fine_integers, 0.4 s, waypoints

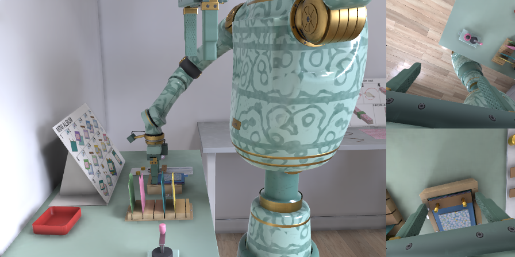R 332 -305 832, 0 0 -100, -21 -98 0, 92. L 333 318 1292, 0 0 -100, 0 -100 0, 110. Base. Camera 495 935 1321, -23 -94 -25, -97 24 -1
33216,-30497,83226,-31200,3274,-71,9235,33254,31802,129164,31412,25,-24,11000,0,0,0

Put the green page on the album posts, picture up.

33266,-30403,85387,-31180,3271,211,9235,33238,31809,129164,31411,25,-27,11000,-2,-7,-1
